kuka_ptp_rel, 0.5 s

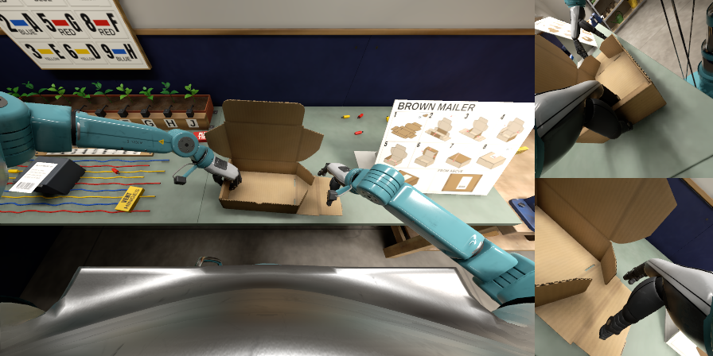R joints 13 45 -37 126 19 -71 52, 391 -194 49, 0 13 -99, 100 5 1, 96, tips 15 -10 124, 21 104 125, 4 104 126. L joints 90 37 -126 94 -65 28 129, 408 137 24, -1 10 -100, -4 99 10, 3, tips 12 -37 123, 21 -54 124, 5 -56 124. Torso joints 473. Base. Head 0 57. Camera 93 0 566, 54 0 -84, 0 -100 0

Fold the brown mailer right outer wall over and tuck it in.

R: PTP_REL {A1 3.40, A2 -13.47, A3 -5.46, A4 -2.43, A5 -9.66, A6 -9.17, A7 3.98}
L: GRIP(0.0)
